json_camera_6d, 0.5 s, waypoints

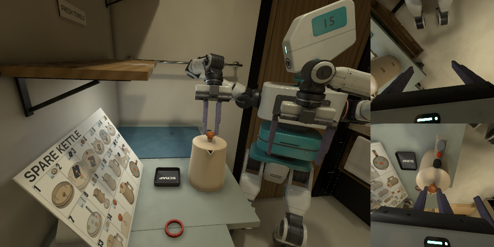R 92 29 644, -8 99 -11, 100 7 -5, 30. L 346 101 575, -5 94 35, 91 18 -36, 128. Base. Camera 1261, 5 -94 -35
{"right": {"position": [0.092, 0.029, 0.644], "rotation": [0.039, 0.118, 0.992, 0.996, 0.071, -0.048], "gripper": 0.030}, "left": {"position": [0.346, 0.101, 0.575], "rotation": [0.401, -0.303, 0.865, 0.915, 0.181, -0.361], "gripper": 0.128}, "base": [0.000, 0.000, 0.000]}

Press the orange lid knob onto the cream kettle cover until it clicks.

{"right": {"position": [0.092, 0.029, 0.644], "rotation": [0.049, 0.094, 0.994, 0.996, 0.070, -0.055], "gripper": 0.042}, "left": {"position": [0.345, 0.100, 0.574], "rotation": [0.401, -0.303, 0.864, 0.915, 0.180, -0.361], "gripper": 0.128}, "base": [0.000, 0.000, 0.000]}
